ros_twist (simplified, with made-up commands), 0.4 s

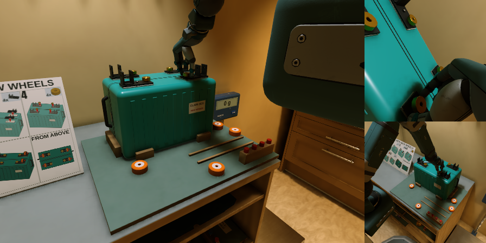R 591 -143 266, 0 -22 -97, 100 2 0, 20, tips 15 23 124, 16 71 126, 6 44 74. Base. Camera 57 334 399, 69 -60 -41, -65 -76 1

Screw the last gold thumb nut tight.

twist: {linear: {x: -0.001, y: 0.003, z: 0.001}, angular: {x: -0.37, y: -0.04, z: 0.44}}
gripper: {position: 0.019}
thumb: {thumb_x: 0.000, thumb_y: 0.000, thumb_z: 0.000}
index: {index_x: 0.000, index_y: 0.000, index_z: 0.000}
middle: {middle_x: 0.000, middle_y: 0.000, middle_z: 0.000}
cmd_vel: {linear: {x: 0.000, y: 0.000}, angular: {z: 0.000}}
